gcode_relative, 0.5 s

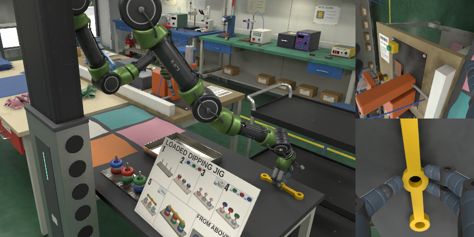R 590 -496 20, 0 0 -100, -100 8 0, 25, tips 0 -22 145, 12 19 146, -12 20 146. L 656 200 280, 74 0 -67, -67 0 -74, 126, tips 0 75 145, 12 -74 147, -12 -74 147. Base. Camera -507 -1023 814, 63 67 -41, 73 -68 2

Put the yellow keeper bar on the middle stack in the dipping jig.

T1 G91 G1 X-0.5 Y0.4 Z51.9 A0.0 B0.0 C0.0 S9.7
T1 M100 (thumb) 0.0 2.4 -1.0
T1 M100 (index) 0.0 -1.8 -0.8
T1 M100 (middle) 0.0 -2.4 -0.6
T2 G91 G1 X0.2 Y-0.9 Z52.4
